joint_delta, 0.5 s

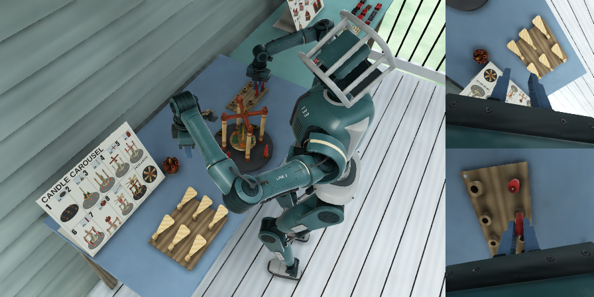R joints 87 78 -103 112 84 -76 -47, 380 -383 67, -1 0 -100, -99 15 1, 13. L joints 121 54 -96 92 -71 108 -118, 450 297 352, 0 0 -100, -37 93 0, 32. Torso joints 407. Base. Camera 120 934 1249, 20 -59 -78, -95 -32 0

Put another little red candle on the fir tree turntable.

R513373538455528455576487 B500500500
